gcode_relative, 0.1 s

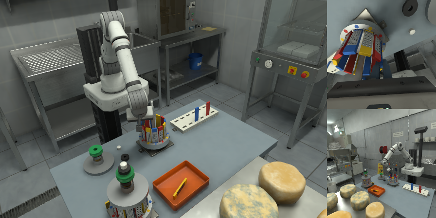R 520 -111 139, -42 28 -86, -54 -84 -1, 7. Base. Camera 1273 -574 777, -66 52 -54, 64 77 -4

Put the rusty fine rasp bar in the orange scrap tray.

G91 G1 X0.0 Y0.0 Z12.0 A0.0 B0.0 C0.0 S0.0
